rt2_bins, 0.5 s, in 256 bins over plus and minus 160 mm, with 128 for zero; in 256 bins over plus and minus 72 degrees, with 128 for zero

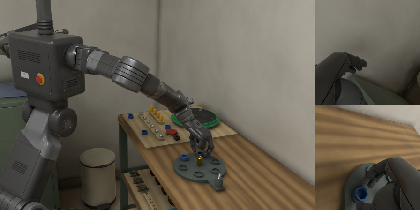R 172 -654 42, 2 -1 -100, 10 -100 2, 33, tips 15 23 124, 23 71 126, 7 71 125, -10 42 59, -22 40 54. L 398 427 225, 0 0 -100, -85 -53 0, 96, tips 15 12 123, 21 -106 124, 4 -106 125, -13 -107 122, -28 -104 102. Base. Camera -909 -1147 668, 79 51 -35, 55 -83 3

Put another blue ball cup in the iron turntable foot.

0 168 144 166 128 129 136 158 128 127 128 128 130 128 128 129 128 128 127 133 128 128 131 128 128 128 128 128 128 0 128 128 128 128 128 128 128 128 128 128 128 128 128 128 128 128 128 128
